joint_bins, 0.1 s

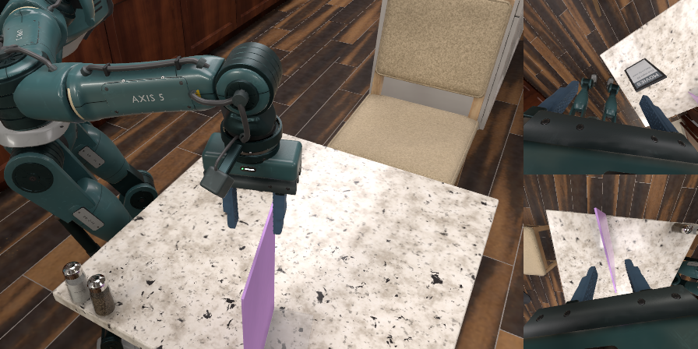R joints 42 93 -31 64 89 -100 89, 314 -690 313, 2 2 -100, -89 45 -1, 50. L joints 114 5 -90 75 -67 98 -109, 449 -35 418, 0 0 -100, 0 -100 0, 110. Torso joints 413. Camera 200 -1150 769, 20 75 -62, 96 -26 -1

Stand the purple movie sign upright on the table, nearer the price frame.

128 128 128 127 128 128 127 115 128 128 128 128 128 128 128 255 128
